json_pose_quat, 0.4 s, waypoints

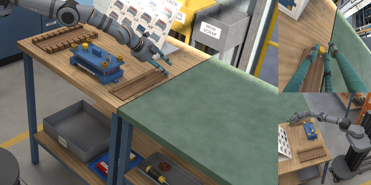R 729 -569 893, 68 -33 -66, 64 -18 75, 40. Base. Camera -559 -1476 1812, 64 52 -57, 68 -73 10
{"arm": {"position": [0.729, -0.569, 0.893], "rotation": [0.364, 0.742, 0.526, 0.200], "gripper": 0.040}, "base": [0.000, 0.000, 0.000]}

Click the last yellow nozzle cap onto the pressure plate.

{"arm": {"position": [0.733, -0.570, 0.889]}}
